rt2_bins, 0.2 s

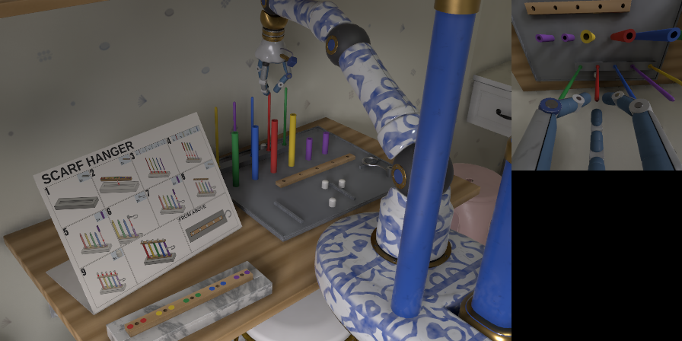R 697 -124 222, 10 -2 -99, 51 86 4, 21, tips 0 -19 146, 16 9 147, -16 9 146. Base. Camera -531 822 834, 70 -51 -49, -59 -81 0

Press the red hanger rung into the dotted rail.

0 128 128 108 129 131 130 228 128 128 129 128 128 129 128 129 129 128 128 128
